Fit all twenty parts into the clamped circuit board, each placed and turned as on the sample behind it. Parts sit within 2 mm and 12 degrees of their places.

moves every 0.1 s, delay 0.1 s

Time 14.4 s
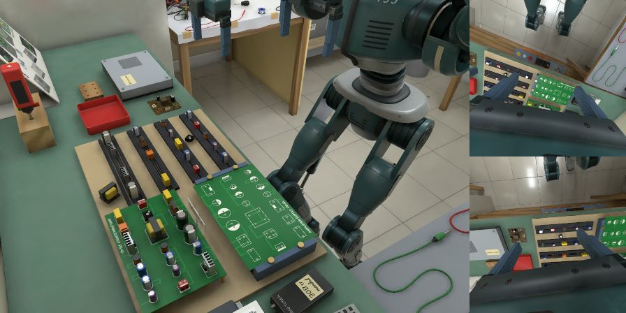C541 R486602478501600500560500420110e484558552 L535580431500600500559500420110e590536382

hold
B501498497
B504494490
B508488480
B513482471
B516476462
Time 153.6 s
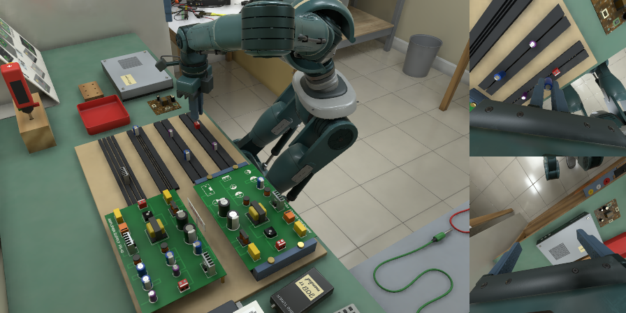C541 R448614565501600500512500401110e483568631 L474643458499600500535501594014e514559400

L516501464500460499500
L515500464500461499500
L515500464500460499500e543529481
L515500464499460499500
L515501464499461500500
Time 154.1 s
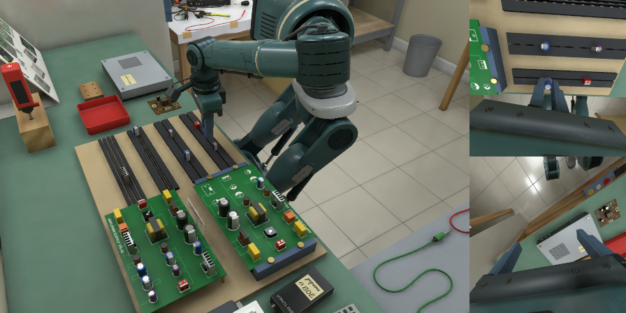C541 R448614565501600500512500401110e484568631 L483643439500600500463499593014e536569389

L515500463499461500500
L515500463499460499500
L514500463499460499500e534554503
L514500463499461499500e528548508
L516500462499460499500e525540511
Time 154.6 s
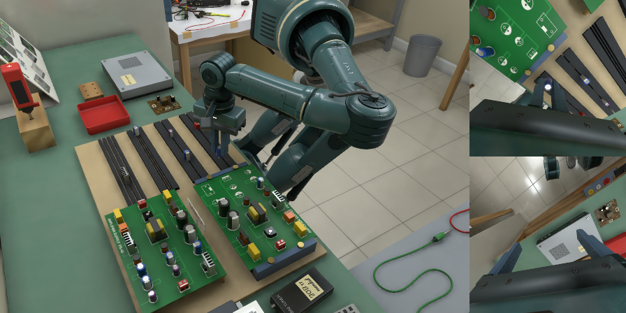C541 R448614565501600500512500401110e484568631 L490643420499600500410499545014e557596386

L515500462499460499500e522531511
L516500462499460499500e522515509
L515501463499462499500e522502506
L513503469499468499500e517498505
L509506477500476499500e511501504
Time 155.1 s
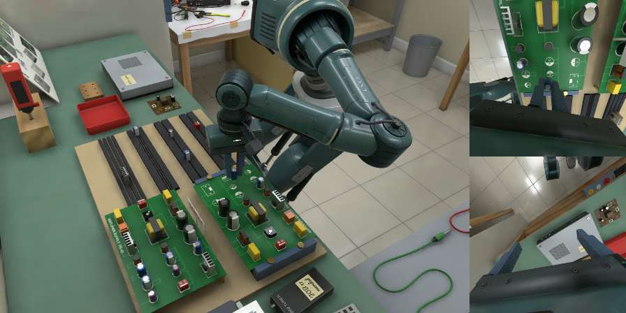C541 R448614565501600500512500401110e484569631 L499644401500600500404500474014e570610391

L505504487500486500500
L502502494
L500500498499499500500
hold
hold
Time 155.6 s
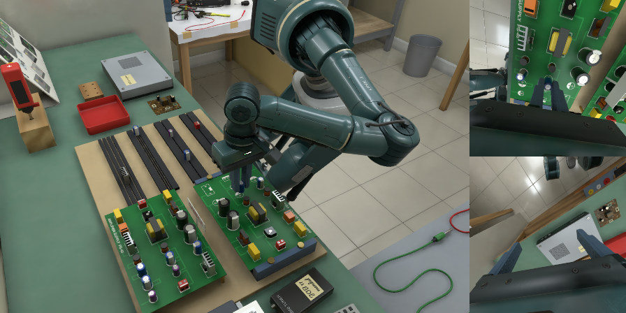C541 R448614565501600500512500401110e484569630 L501645394501600500412501452014e574611392

hold
hold
Le502489498
Le504483497
Le504482497
L500500500e503486498
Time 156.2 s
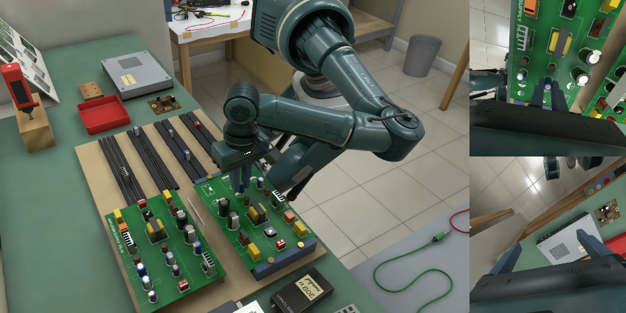C541 R448614565501600500512500401110e483568630 L501646394501600499412501452014e574607391

Le502486498
hold
hold
hold
hold
L500502501
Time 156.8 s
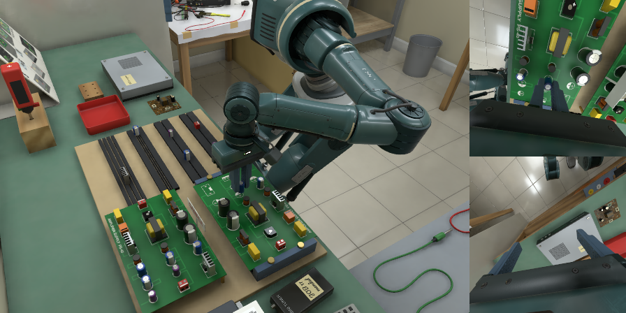C541 R448614565501600500512500401110e484569630 L501646395501600499412501452014e575602390

L500503501
L499504501
L499504501
L499504501e499505501
L499503500e499507501
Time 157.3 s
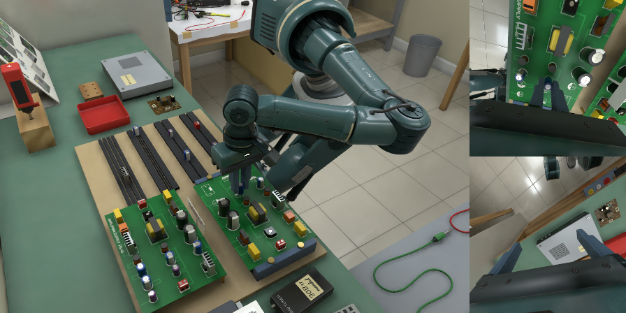C541 R448614565501600500512500401110e484569630 L501647395501600499412501452014e575602390

L499503500e499507501
L500504500e500506501
hold
hold
hold
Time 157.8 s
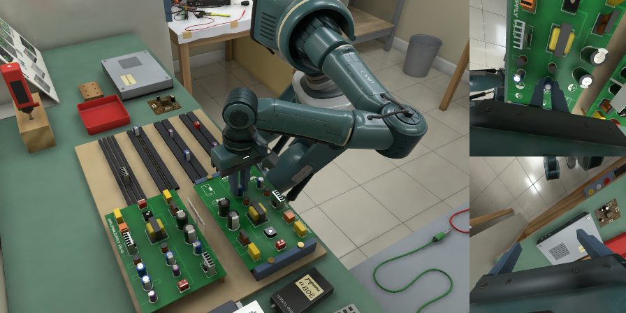C541 R448614565501600500512500401110e483568630 L501649395501600499412500452014e575605391

L501501500
L501502500500500500510e500504501
Le499504501
L500501500
hold
L500499500
L500490500500500499500
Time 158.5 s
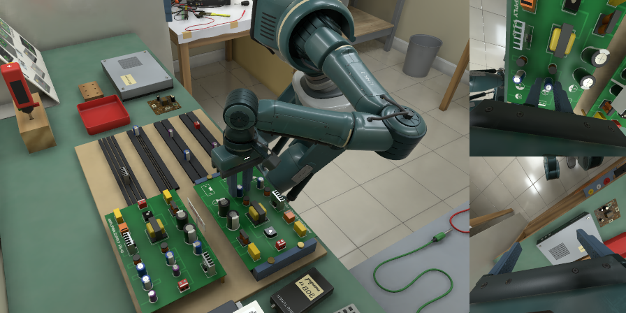C541 R448614565501600500512500401110e483568631 L501649395501600499412500452024e575606391

L500481501500501499504
L498476502500502499500
L497475504500504500500
L495478506500506500500
L493483508500508500500
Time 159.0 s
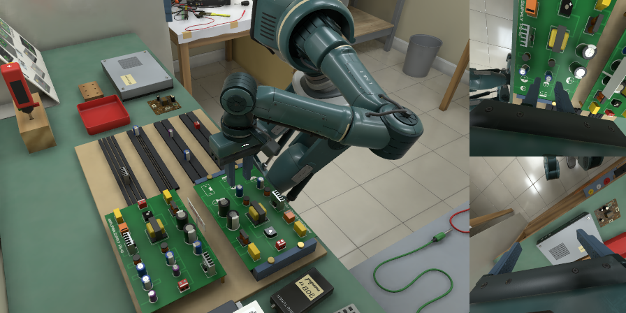C541 R448614565501600500512500401110e483568631 L500640396502600499411501454028e572604390

L494489508501506500500
L495494505500504500500
L498498502
hold
hold
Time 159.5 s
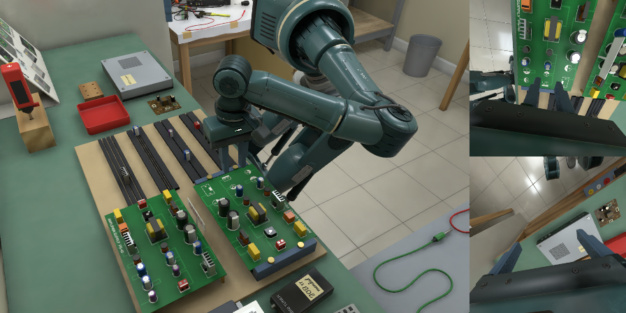C541 R448614565501600500512500401110e483568631 L498634399502600499407501463028e568602388

hold
L499501501501500500500
L499501502501501500500
L498502502501502500500
L497503503501503500500
L497504504502504501500e498504500
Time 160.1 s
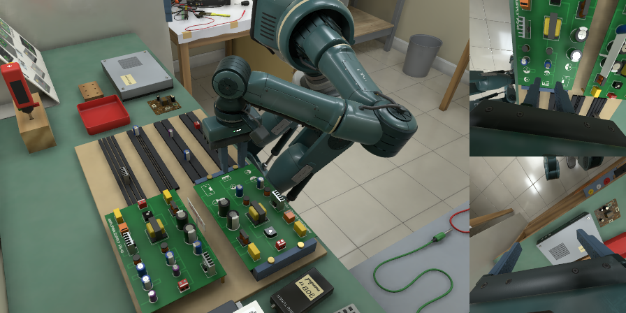C541 R448614565501600500512500401110e483568631 L497635400502600501406502465028e568601388

L496504505502504501500e497507500
L495504507502505501500e496507500
L494505508503506501500e495505500
L493506509503507501500e494507500
L492506509503508501500e492508500
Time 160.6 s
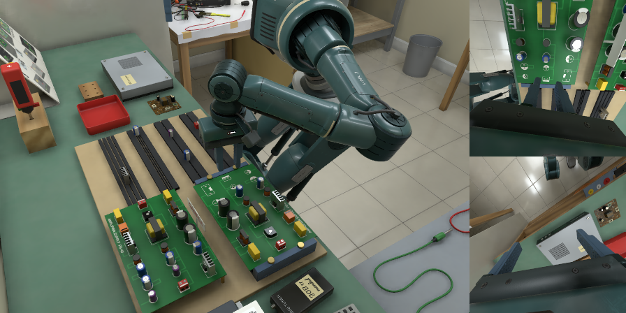C541 R448614565501600500512500401110e483568630 L495638403501600505404502474028e566604388

L491506511503509502500e492507500
L491506512503509502500e492507500
L490506513503510502500e490507500
L489506514503511502500e488508500
L489506514503512502500e487507500
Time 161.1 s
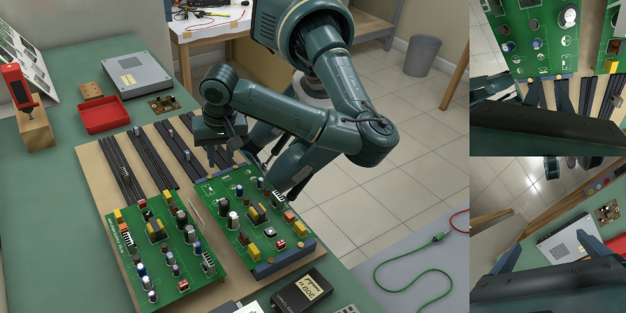C541 R448614565501600500512500401110e483568631 L490641409499599510400500491028e561607388

L488505515503512502500e487505499
L488504516503513502500e487503499
L488504517503514503500e486504500
L488503517502514503500e485504500
L488503517502514502500e484503500
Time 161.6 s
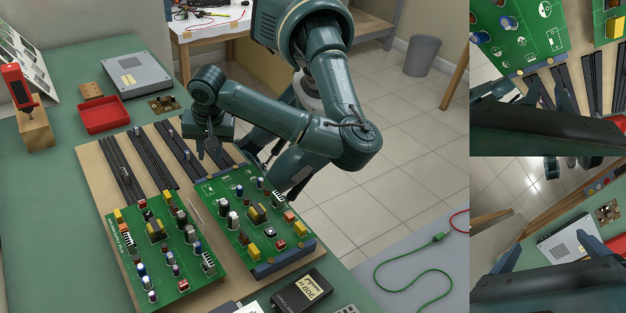C541 R448614565501600500512500401110e484568630 L484644417499599515401496515028e554610388

L488502517501514502500e483502500
L488502516501515503500e484499500
L489502515500515503500e485497499
L489501514500514502500e484495499
L490500514499514502500e484494499
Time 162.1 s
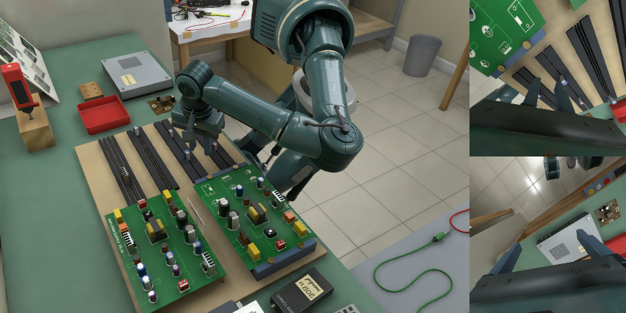C541 R448614565501600500512500401110e483568631 L478645426499599517409492540028e545610388

L491500513499514502500e486492499
L492500511499514502500e487491499
L493499509498513502500e487492500
L493499507497513502500e487490500
L494500506497512502500e489488500
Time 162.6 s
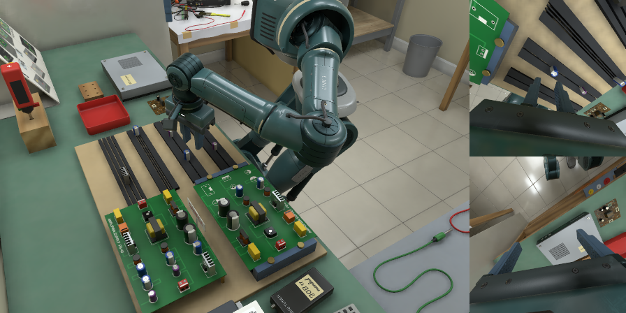C541 R448614565501600500512500401110e483569630 L473645432500599514422491562028e537606387

L495500505497511501500e491488499
L496499504497511501500e491490500
L496499502497510501500e492489500
L496499501497509501500e493488500
L497499499497509501500e493488501
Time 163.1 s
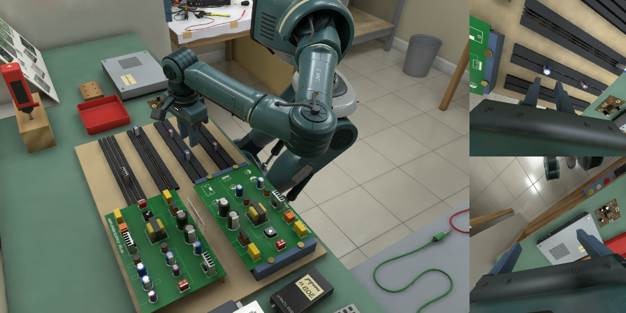C541 R448614565501600500512500401110e483568630 L471644434500600508437494577028e532600387

L497499499497508500500e496489499
L498499498497507500500
L498498498497506500500e496491500
L499499497497505500500
L499499497498504500500e498491500
